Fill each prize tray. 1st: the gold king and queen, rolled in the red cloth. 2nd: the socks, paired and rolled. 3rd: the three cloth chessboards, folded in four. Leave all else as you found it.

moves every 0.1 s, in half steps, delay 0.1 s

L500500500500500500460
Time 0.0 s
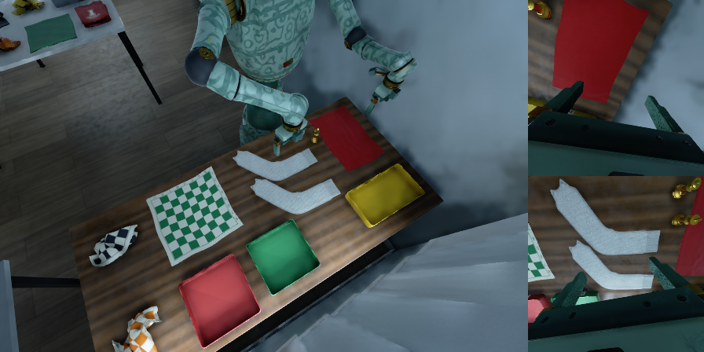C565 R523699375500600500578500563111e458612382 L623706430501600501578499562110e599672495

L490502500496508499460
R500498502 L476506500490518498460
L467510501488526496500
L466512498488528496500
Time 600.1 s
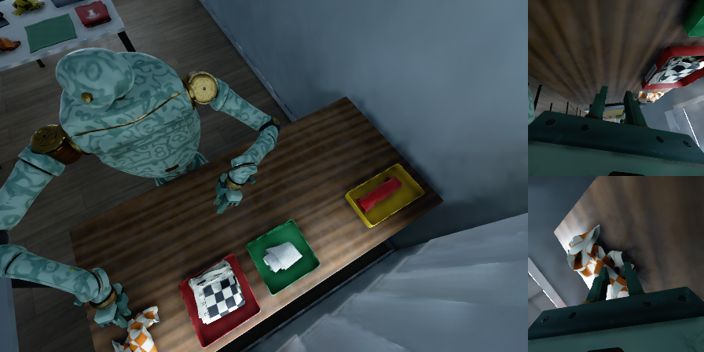C565 R381737223515585449475553581029e310663277 L455716317450576459537475410030e505705401

R500498500
hold
hold
R499514494
R500530488
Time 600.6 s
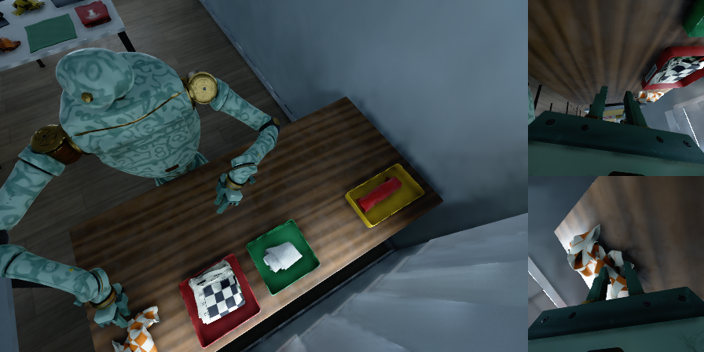C565 R381737223516585449475553581029e310663277 L455716317450576459537475410030e505705401

R500532486
R503526484
R502522486
R504518488
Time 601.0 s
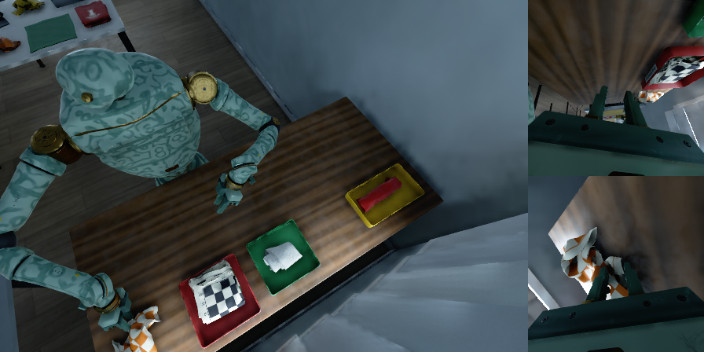C565 R382743219515585449476553581029e313666276 L455716317450576459537475410030e505705401

R503510492
Re507494497
hold
hold
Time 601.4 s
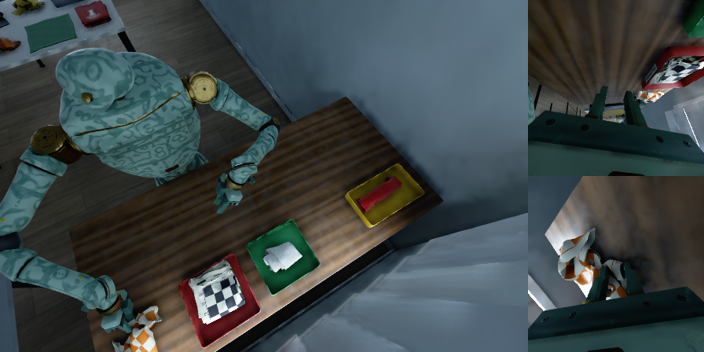C565 R382746218515585449475553581029e315667275 L455716317450576459537475410030e505705401

hold
hold
hold
R500502502500500500497
R500504502
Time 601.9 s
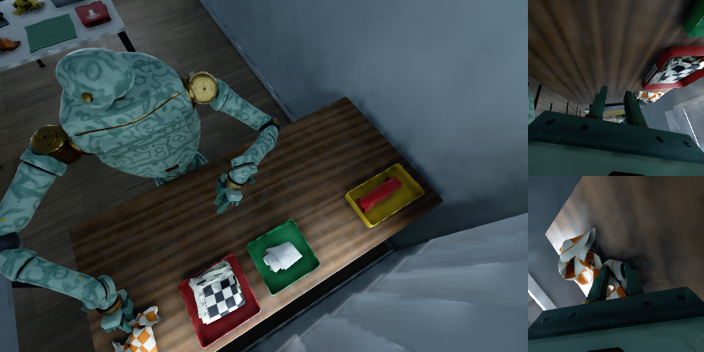C565 R382746218516585449475553581029e315667275 L455716317450576459537475410030e505705401

R500502500500500500497
R500500500
R500498502500500500497
hold
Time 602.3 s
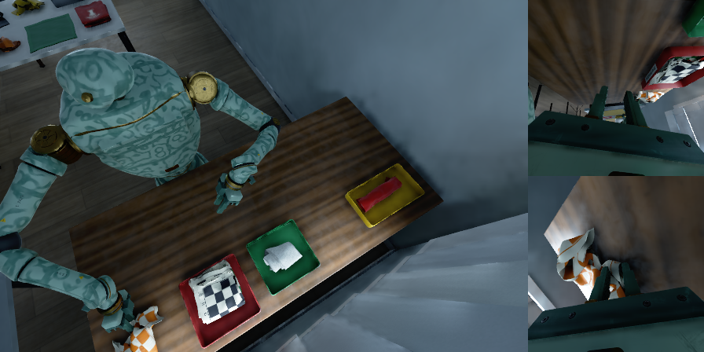C565 R382746218515585449475553581020e316667275 L455716317450576459537475410030e505705401

R500498500500500500497
hold
R500500500500500500497
R500500502500500500494
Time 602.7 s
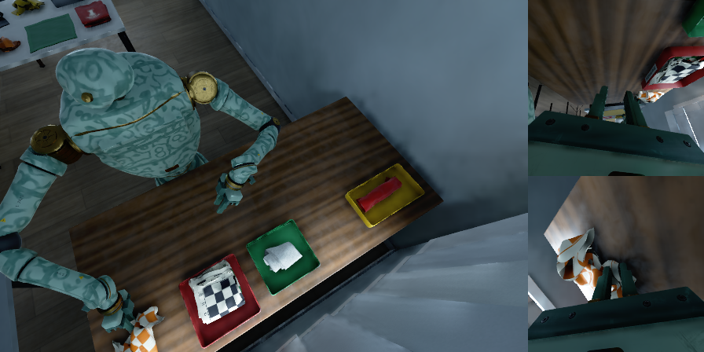C565 R382746218515585449475553581014e316667275 L455716317450576459537475410030e505705401

R500498502500500500495
hold
R500498500500500500497
hold
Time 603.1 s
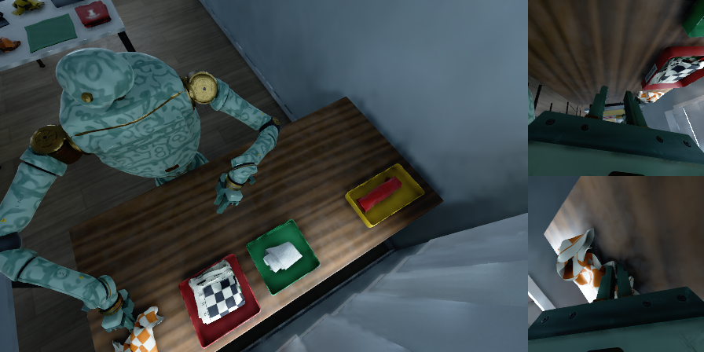C565 R382746218515585449475553581004e316667275 L455716317450576459537475410030e505705401

hold
hold
R497484508
R495468515
R494456523
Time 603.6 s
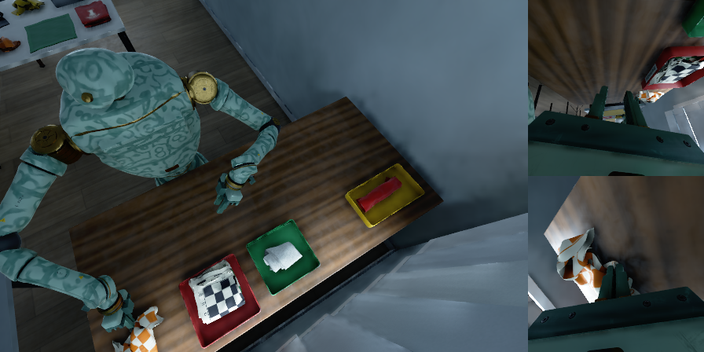C565 R382744219515585449475553581004e314666276 L455716317450576459537476410030e505705401

R495448528
R497436532
R497432530
R497454520
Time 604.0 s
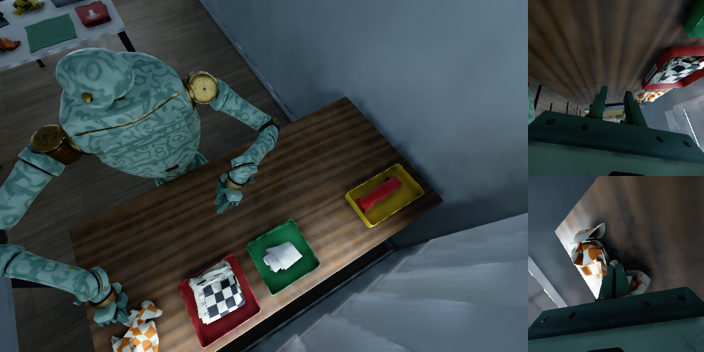C565 R381734224516585449475553581004e309662277 L455716317450576459537476410030e505705401

hold
hold
hold
hold
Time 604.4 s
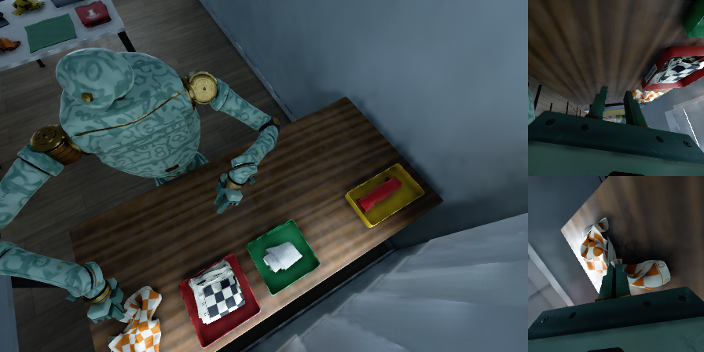C565 R381728226515585449475553581004e307659278 L455716317450576459537476410030e505705401

R500498502
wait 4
R498468510499484504500e483480507
R496440522499470506500e471466513
R495428528499466506500
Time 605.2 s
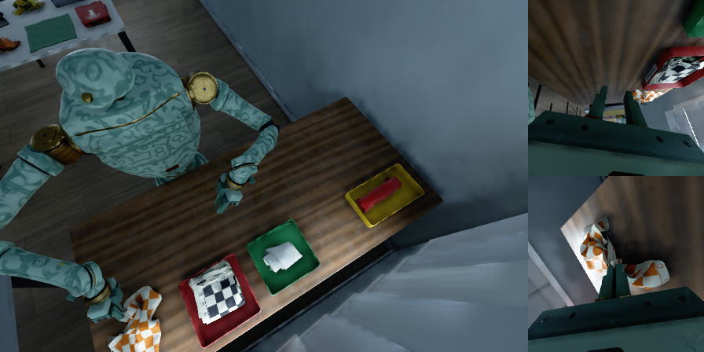C565 R381724228518585450468553579004e304656279 L455716317450576459537476410030e505705401

R495432528499466508500
R496434526499464508500
R496436524499464508500
R498440526499464508500
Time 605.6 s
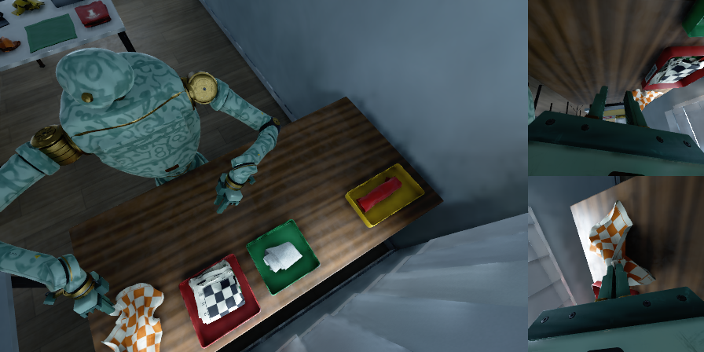C565 R380711233525585454449552568004e299652282 L455716317450576459537476410030e505705401

R498446526499466508500
R498450524497466508500
R498452522492466509500
R498454522490468511500
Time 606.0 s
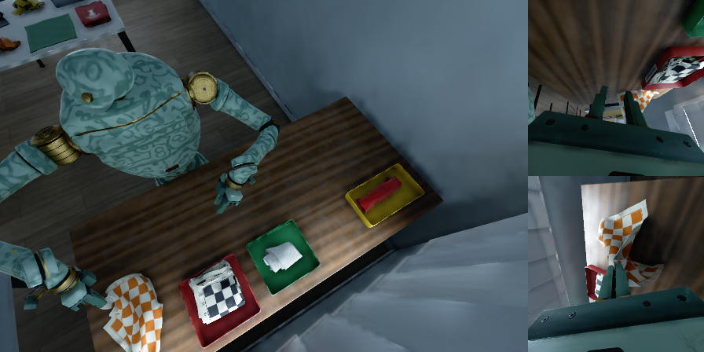C565 R379699238531586460430549552003e294649286 L455716317450576459537476410030e505705401

R500456522490468511500
R500458522488468512500e492482511
R500458522488468512500e492480511
R500460524488468510500
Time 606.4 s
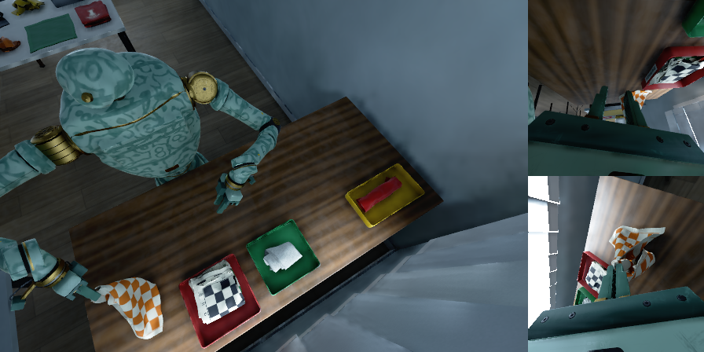C565 R379688244533585460415545525003e291644288 L455716317450576459537475410030e505705401

R500464522490468511500
R501462520490468511500
R502462523488468510500
R502466523488468512500
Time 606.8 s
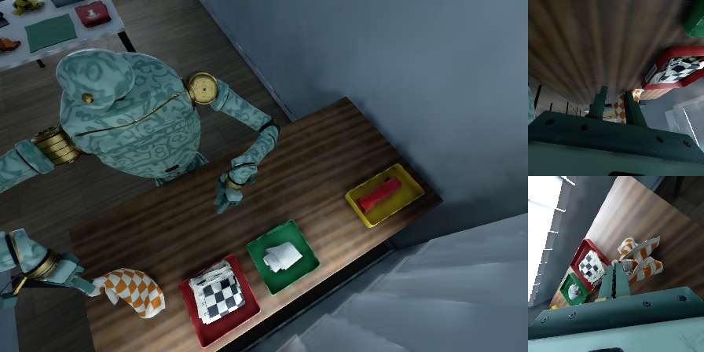C565 R379680249536585462408539500003e290643290 L455716317450576459537475410030e505705401

R502466523488468512500
R504468523490466511500
R504466523490466511500
R505468521488468510500
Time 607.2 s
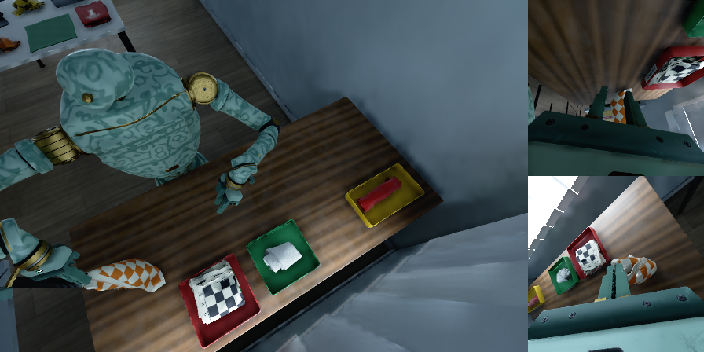C565 R380674253538585463408531478003e290641291 L455716317450576459537475410030e505705401

R505468521488468510500
R504470523490468511500
R507468521488468510500
R507468521486470512500
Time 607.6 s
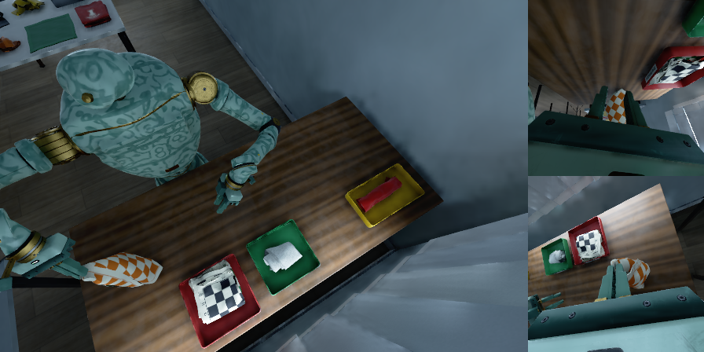C565 R381667258539585466415519451003e290638291 L455716317450576459537475410030e505705401

R509468522486470512500e506476503
R509470522486468512500e508476503
R507470521484468510500e505480505
R509470522484470510500
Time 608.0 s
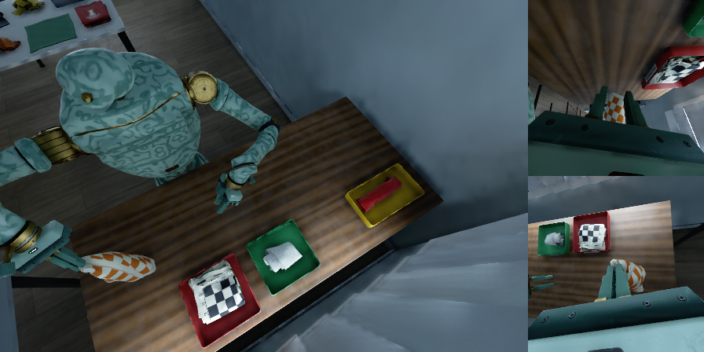C565 R382661262540585465426507433003e291634292 L455716317450576459537475410030e505705401

R509468522484470510500
R510470522484470511500
R510470522484470511500
R512470522484470510500
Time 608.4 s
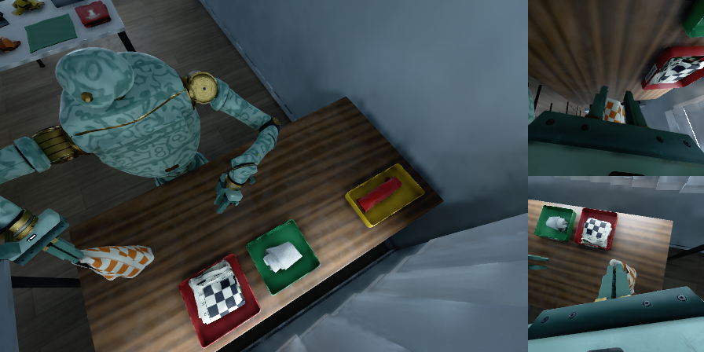C565 R384654267541584464445491417003e293629292 L455716317450576459537476410030e505705401

R512472522486470510500
R512472522484470510500
R514474523484468510500
R516474523484468511500e517488495
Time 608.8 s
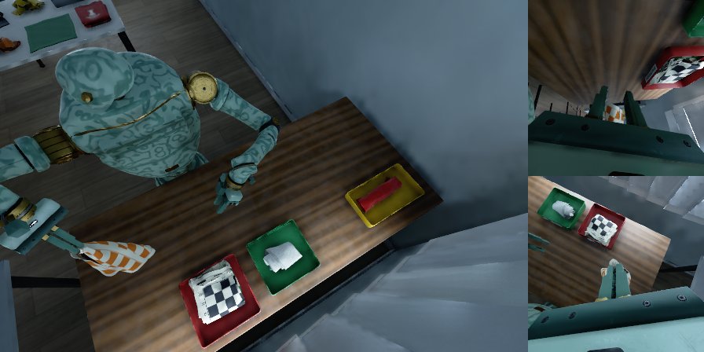C565 R387649271542583464464479409003e295626293 L455716317450576459537475410030e505705401

R516476523484470511500
R521478522484470510500
R523478522484470510500
R523480522484470511500
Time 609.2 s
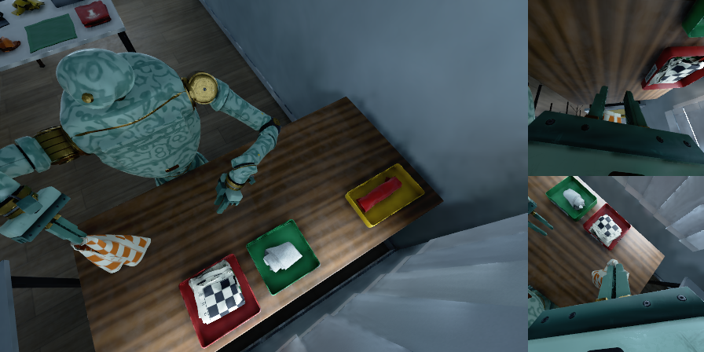C565 R391644276544582464488466407003e298623292 L455716317450576459537476410030e505705401

R525482520482470511500
R529482523482472511500
R530482525482472511500
R532484526482472511500
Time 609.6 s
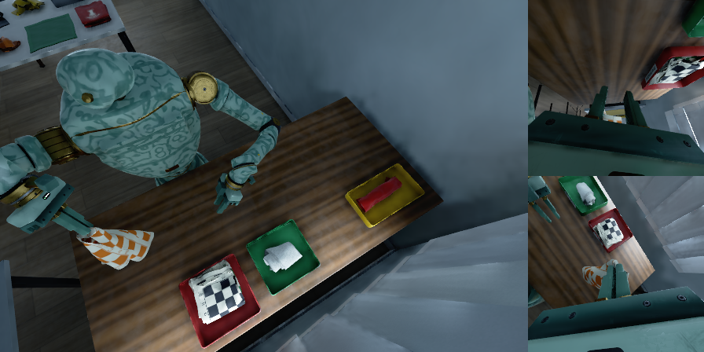C565 R397639281545582463514453413003e305616292 L455716317450576459537475410030e505705401

R534484528482470511500
R535486530482470511500
R534488528484474510500
R521492518491484507500
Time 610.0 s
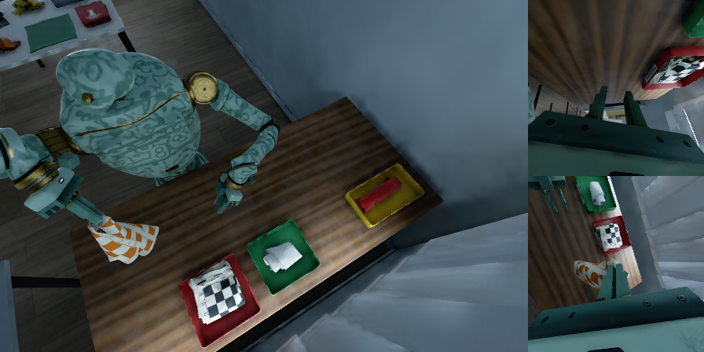C565 R404637286545581462534445424003e310612292 L455716317450576459537476410030e505705401

hold
hold
hold
hold
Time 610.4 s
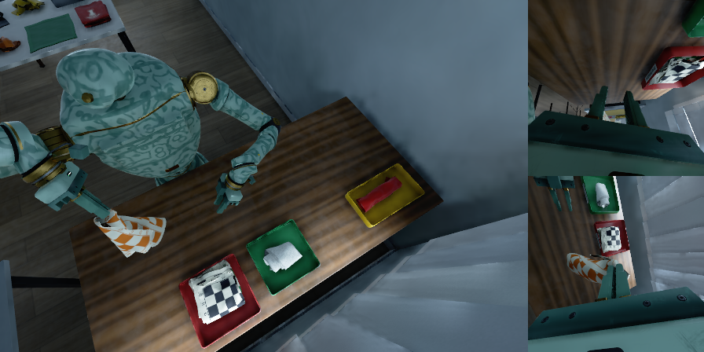C565 R406636289546580462541443429003e313610292 L455716317450576459537475410030e505705401

hold
hold
hold
hold
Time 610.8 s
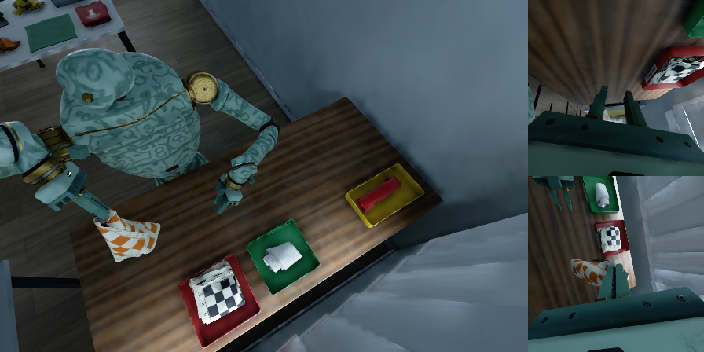C565 R406636289546580462541443429003e313610292 L455716317450576459537475410030e505705401

hold
hold
hold
hold
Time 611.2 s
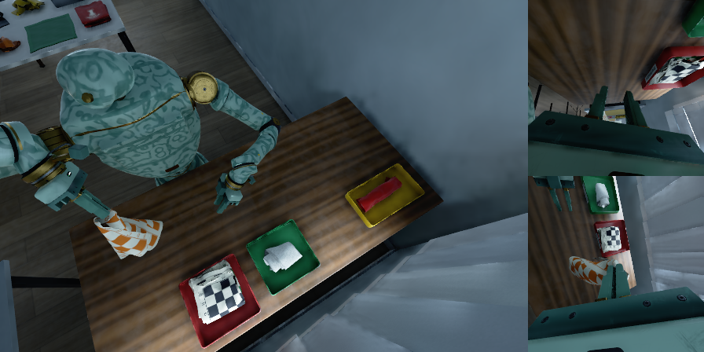C565 R406636289546580462541443429003e313610292 L455716317450576459537475410030e505705401

hold
hold
hold
hold
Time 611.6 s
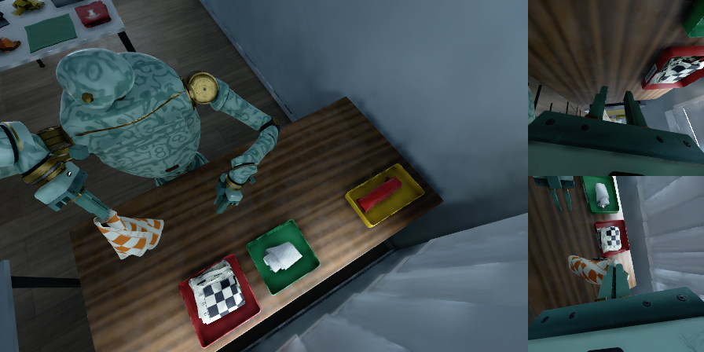C565 R406636289546580462541443429003e313610292 L455716317450576459537475410030e505705401

hold
hold
hold
hold
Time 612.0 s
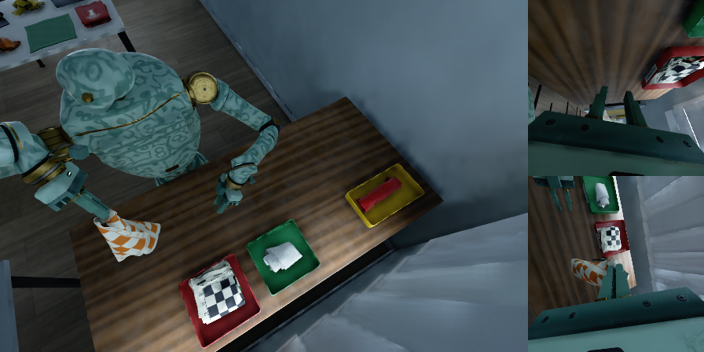C565 R406636289546580462541443429003e313610292 L455716317450576459537475410030e505705401

hold
hold
hold
hold
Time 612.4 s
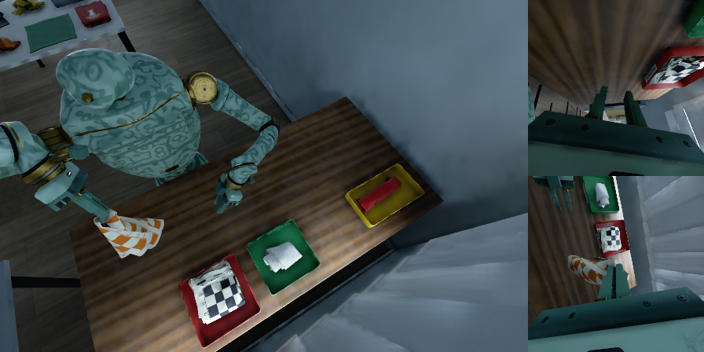C565 R406636289546580462541443429003e313610292 L455716317450576459537475410030e505705401

hold
hold
hold
hold
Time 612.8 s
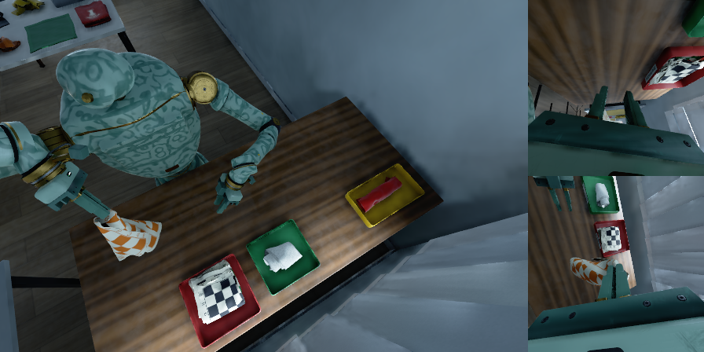C565 R406636289546580462541443429003e313610292 L455716317450576459537475410030e505705401

hold
L492492499498498514514
L483484495497494528500
L481480495497492532500
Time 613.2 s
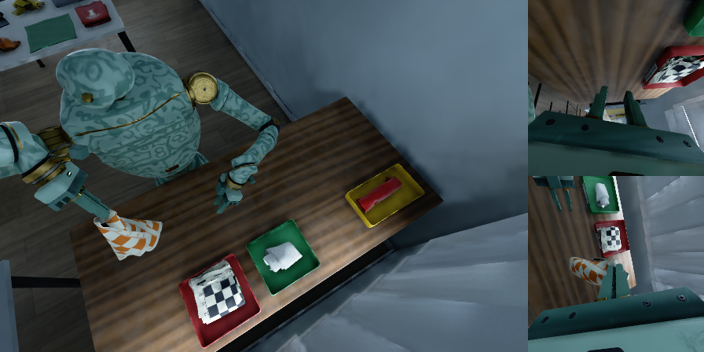C565 R406636289546580462541443429003e313610292 L454715317446572457540477411044e504707402

L480480497497492532500
L482482497497492532500
L483482495497492532500
L483480495497492532500
